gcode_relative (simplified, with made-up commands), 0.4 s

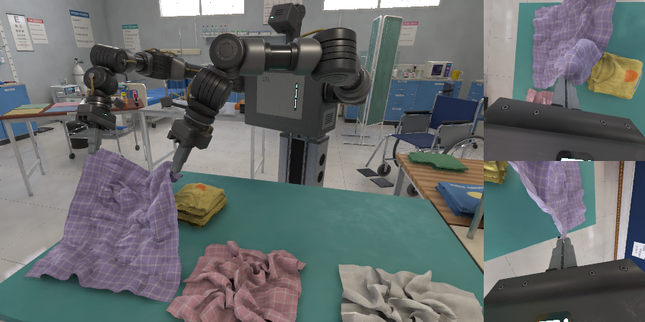R 767 -222 1016, 41 30 -86, 77 40 50, 2. L 696 68 1018, 32 -33 -89, -93 -30 -22, 1. Base. Camera 1061 580 1277, -71 -59 -37, -64 77 0

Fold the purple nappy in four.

T1 G91 G1 X-5.2 Y-6.2 Z30.4 A5.8 B3.5 C-6.0 S0.0
T2 G91 G1 X-0.1 Y4.1 Z30.5 A-1.5 B-2.6 C-0.7 S0.0
